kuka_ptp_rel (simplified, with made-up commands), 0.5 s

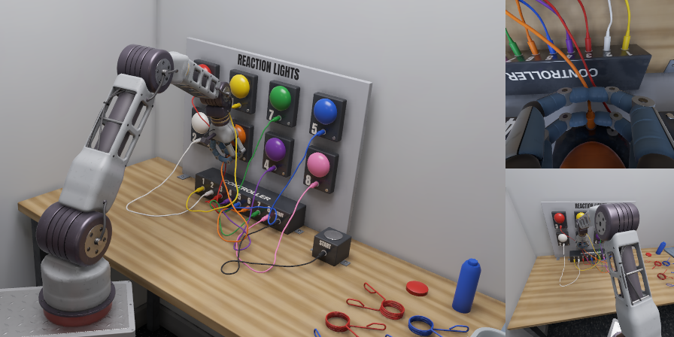R joints 40 33 84 -7 44 -72, 837 -461 156, 19 -26 -95, 81 59 0, 0, tips 19 -6 130, 18 4 130, -18 12 131, -18 -10 131. Torso joints 301. Base. Camera -925 -73 893, 89 -24 -39, -23 -97 8

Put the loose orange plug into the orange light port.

PTP_REL {A1 -0.15, A2 -0.84, A3 0.66, A4 -0.06, A5 0.18, A6 0.17}
GRIP(36.1)
SET_thumb({thumb_x 0.3, thumb_y -41.9, thumb_z 18.4})
SET_index({index_x 0.0, index_y 52.2, index_z 26.8})
SET_middle({middle_x 0.0, middle_y 45.9, middle_z 26.6})
SET_ring({ring_x 0.0, ring_y -46.8, ring_z 25.6})
